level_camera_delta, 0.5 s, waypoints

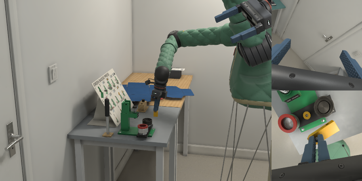R 108 694 2016, -15 99 4, 40 2 91, 7. L 274 138 1142, -91 40 -4, -22 -41 89, 110. Base. Camera 842, 0 28 96, 100 1 0

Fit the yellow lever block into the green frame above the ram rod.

R441407508498428505493 L500500501500500500500
